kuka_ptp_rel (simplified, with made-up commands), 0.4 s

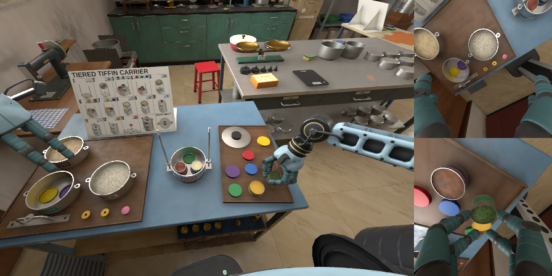R joints 100 94 -117 124 -81 71 14, 332 -309 75, -7 32 -94, -98 -22 0, 38, tips 19 -26 131, 19 28 131, -19 13 127, -19 -14 128. L joints 104 63 -82 104 -78 109 -89, 444 289 294, 0 0 -100, -68 -73 0, 112, tips 19 86 119, 19 -87 118, -19 -85 119, -19 86 119. Torso joints 663. Base. Head -15 48. Camera 129 -21 582, 64 -17 -75, -26 -97 0

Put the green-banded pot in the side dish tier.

R: PTP_REL {A1 5.21, A2 -13.77, A3 9.35, A4 -3.99, A5 11.03, A6 10.89, A7 -1.53}
R: GRIP(23.4)
L: PTP_REL {A1 -0.06, A2 -0.07, A3 -0.04, A4 -0.13, A5 -0.06, A6 -0.05, A7 -0.08}
